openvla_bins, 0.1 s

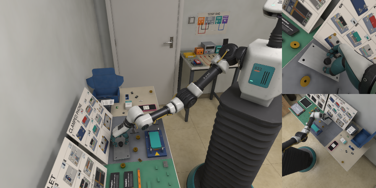R -119 292 1035, 5 84 54, -99 12 -10, 42, tips 15 18 125, 24 76 125, 6 75 125, -10 40 66, -21 39 59. Base. Camera 839, -4 -84 -54

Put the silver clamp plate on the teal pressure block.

128 128 128 128 128 128 59 128 133 128 128 123 128 128 123 128 128 128 128 128 128 128 128 128 128
